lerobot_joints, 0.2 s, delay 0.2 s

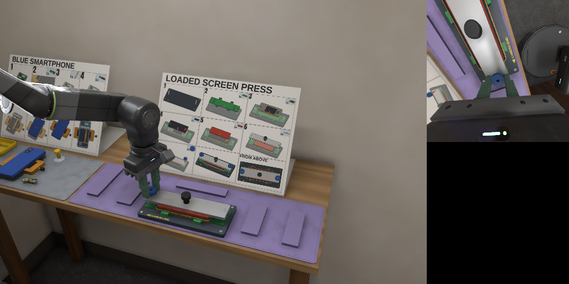R joints 6 26 88 0 66 86, 503 -114 54, 0 0 -100, -100 4 0, 28. Torso joints 287. Base. Camera -33 -709 677, 69 50 -52, 57 -82 -3
{"j1.pos": 6.1, "j2.pos": 26.1, "j3.pos": 88.3, "j4.pos": 0.0, "j5.pos": 65.5, "j6.pos": 86.3, "grip.pos": 26, "t1.pos": 286.8, "forward.pos": 0.0, "left.pos": 0.0, "turn_left.pos": 0.0}

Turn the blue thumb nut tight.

{"j1.pos": 6.0, "j2.pos": 26.1, "j3.pos": 88.3, "j4.pos": -0.1, "j5.pos": 65.6, "j6.pos": 124.3, "grip.pos": 39, "t1.pos": 286.8, "forward.pos": 0.0, "left.pos": 0.1, "turn_left.pos": 0.0}
